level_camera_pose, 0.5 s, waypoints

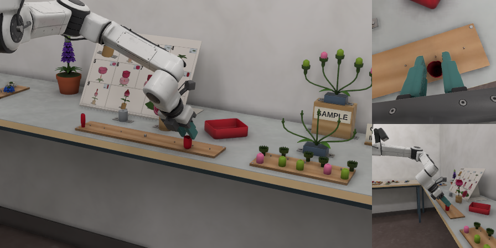R 25 605 1763, 37 75 55, 83 0 -56, 27. Camera 1424, 1 31 95, 100 -3 0
R506651691537575555583500444027

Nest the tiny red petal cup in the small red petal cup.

R506649691537575555583500444026
